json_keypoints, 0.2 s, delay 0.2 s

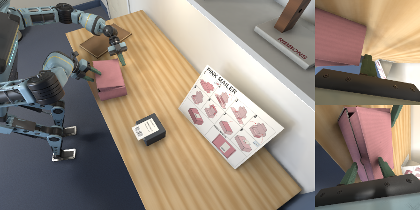R 499 -17 853, 62 6 -78, 78 7 63, 58. L 665 86 822, 23 -79 -57, 96 28 1, 0. Base. Camera 712 -805 1694, 10 53 -84, 98 -19 0
{"right": {"points": [424.2, -24.3, 946.1, 468.7, -19.4, 828.2, 529.1, -13.7, 876.8]}, "left": {"points": [637.6, 181.1, 890.2, 675.0, 89.2, 821.9, 655.7, 83.7, 821.8]}, "base": [0.0, 0.0, 0.000]}

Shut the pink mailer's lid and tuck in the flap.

{"right": {"points": [418.9, -25.2, 919.2, 463.3, -20.4, 801.2, 523.6, -14.5, 849.6]}, "left": {"points": [637.7, 181.0, 889.8, 675.0, 89.1, 821.5, 655.8, 83.6, 821.3]}, "base": [-0.1, 0.0, 0.000]}
